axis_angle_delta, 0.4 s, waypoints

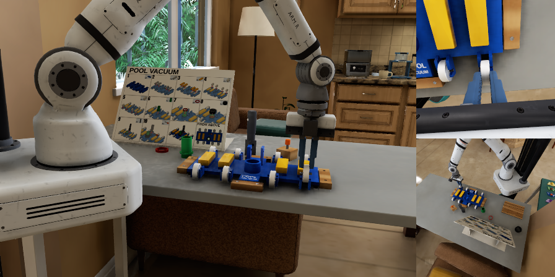R 580 -115 895, 0 0 -100, 72 -69 0, 13. Base. Camera -60 -752 1169, 48 84 -24, 87 -49 2

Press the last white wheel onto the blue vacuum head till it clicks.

position: 0.0 0.0 -2.1; gripper: 0.0
base: 0.0 0.0 0.0
